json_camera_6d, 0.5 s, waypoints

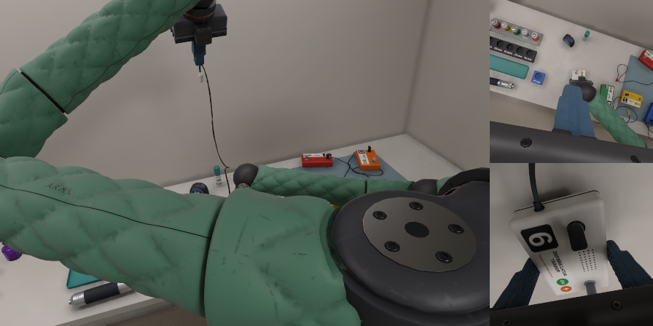R -7 183 1191, -7 67 74, -86 33 -38, 79. L -106 -241 787, -11 50 86, 93 -25 26, 0. Camera 845, -8 -84 -54
{"right": {"position": [-0.007, 0.183, 1.191], "rotation": [0.499, 0.668, -0.552, -0.863, 0.331, -0.380], "gripper": 0.079}, "left": {"position": [-0.106, -0.241, 0.787], "rotation": [-0.347, -0.829, 0.439, 0.932, -0.252, 0.260], "gripper": 0.000}}

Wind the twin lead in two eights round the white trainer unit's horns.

{"right": {"position": [-0.020, 0.222, 1.180], "rotation": [0.398, 0.707, -0.585, -0.916, 0.276, -0.289], "gripper": 0.102}, "left": {"position": [-0.112, -0.239, 0.780], "rotation": [-0.345, -0.828, 0.442, 0.932, -0.249, 0.262], "gripper": 0.000}}
